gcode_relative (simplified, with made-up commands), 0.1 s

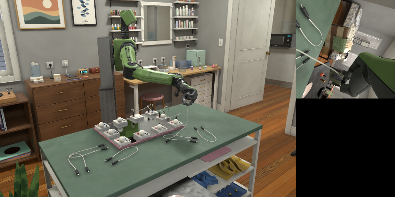R 376 -762 1025, -42 -86 -31, 90 -42 -5, 0, tips 14 35 125, 16 57 127, 6 45 65, -10 43 58. Base. Camera 98 -1916 1415, 6 95 -29, 100 -7 -2

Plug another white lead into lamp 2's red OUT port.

G91 G1 X6.1 Y15.8 Z13.7 A-0.3 B-1.9 C0.2 S0.0
M100 (thumb) -0.1 1.9 -1.0
M100 (index) 0.1 -1.4 -0.2
M100 (middle) 0.0 -0.1 -1.0
M100 (ring) 0.0 -0.2 -1.0
